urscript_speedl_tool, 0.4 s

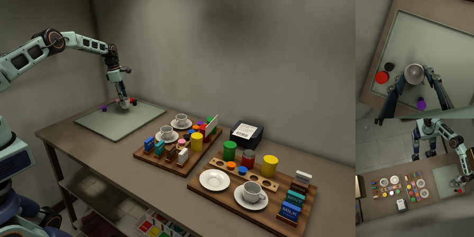R -312 561 1240, 17 98 -1, -1 0 -100, 55. Base. Camera 1424, -1 49 87, 100 1 0

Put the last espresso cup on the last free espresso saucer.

speedl(in_tool([0.000, 0.000, 0.000, 0.00, 0.00, 0.00]), a=5)
rq_move(161)
set_base([0.000, -0.131, 0.000])
